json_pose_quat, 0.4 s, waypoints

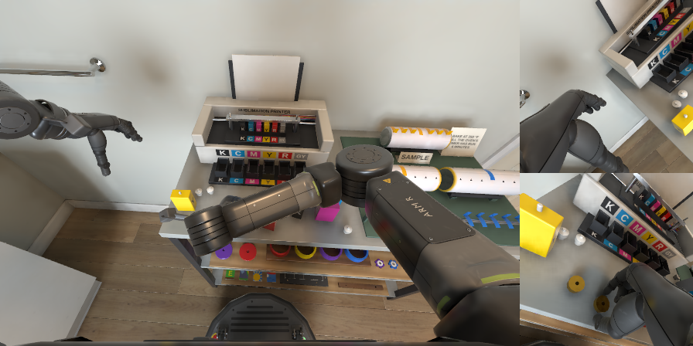R 334 82 20, -1 0 -100, 97 -23 -1, 22, tips 15 21 124, 15 73 126, 6 43 74, -10 40 66, -21 39 60. L 438 342 192, 0 0 -100, -97 25 0, 96, tips 15 12 123, 21 -106 124, 4 -106 125, -13 -107 122, -28 -104 102. Base. Head 0 50. Camera 80 3 563, 62 0 -78, 0 -100 0
{"right": {"position": [0.334, 0.082, 0.020], "rotation": [0.000, -0.785, -0.619, 0.004], "gripper": 0.022, "thumb": [0.015, 0.021, 0.124], "index": [0.015, 0.073, 0.126], "middle": [0.006, 0.043, 0.074], "ring": [-0.010, 0.040, 0.066], "little": [-0.021, 0.039, 0.060]}, "left": {"position": [0.438, 0.342, 0.192], "rotation": [0.001, -0.612, 0.790, -0.002], "gripper": 0.096, "thumb": [0.015, 0.012, 0.123], "index": [0.021, -0.106, 0.124], "middle": [0.004, -0.106, 0.125], "ring": [-0.013, -0.107, 0.122], "little": [-0.028, -0.104, 0.102]}, "base": [0.000, 0.000, 0.000], "head": [0.001, 0.873]}

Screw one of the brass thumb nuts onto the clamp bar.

{"right": {"position": [0.334, 0.082, 0.017], "rotation": [0.001, -0.785, -0.619, 0.004], "gripper": 0.018, "thumb": [0.015, 0.025, 0.124], "index": [0.015, 0.068, 0.126], "little": [-0.021, 0.040, 0.059]}, "left": {"position": [0.438, 0.342, 0.193]}}
